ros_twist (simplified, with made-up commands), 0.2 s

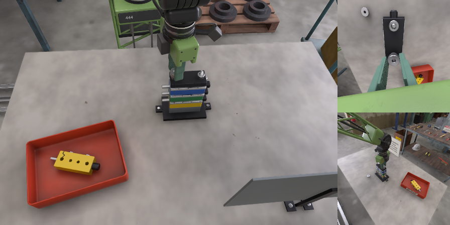R 806 8 167, 0 0 -100, 99 14 0, 28. Base. Camera 1205 -108 638, -52 13 -85, 21 98 3

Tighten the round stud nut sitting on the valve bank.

twist: {linear: {x: 0.000, y: 0.000, z: 0.000}, angular: {x: 0.00, y: 0.00, z: -1.54}}
gripper: {position: 0.024}
cmd_vel: {linear: {x: 0.000, y: 0.000}, angular: {z: 0.00}}
